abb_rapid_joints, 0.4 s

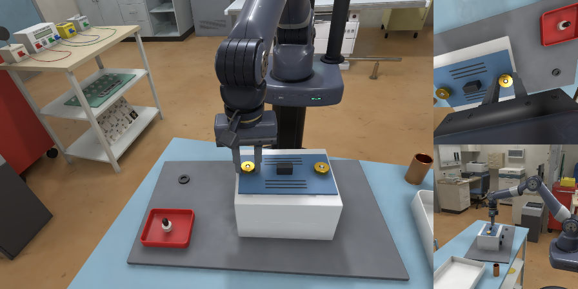R joints 8 52 55 0 73 -18, 637 -80 956, 0 0 -100, 17 -99 0, 29. Torso joints 507. Base. Camera 1026 -7 1345, -73 -25 -63, -23 97 -12
MoveAbsJ [8.0,52.3,55.0,0.2,72.7,-17.7], vmax, fine, tool0;
g_MoveTo 28.9;
Set_torso [507.2];
Set_base [0.0,0.0,0.0];

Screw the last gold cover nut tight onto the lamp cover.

MoveAbsJ [7.9,52.7,54.8,0.1,72.9,34.0], vmax, fine, tool0;
g_MoveTo 23.3;
Set_base [0.0,0.1,0.0];
